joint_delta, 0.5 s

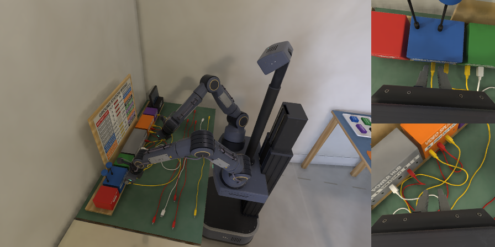R joints -34 48 1 89 -58 58 108, 539 -19 84, 42 -30 -86, -62 -78 -4, 21. L joints 7 37 -3 84 -24 31 4, 627 311 69, 45 0 -89, 1 -100 0, 21. Torso joints 399. Base. Camera 252 860 988, 11 -76 -65, -98 -18 4

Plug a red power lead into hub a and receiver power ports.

R537429472601509495586500 L405444363580465487714500 T499 B500500500
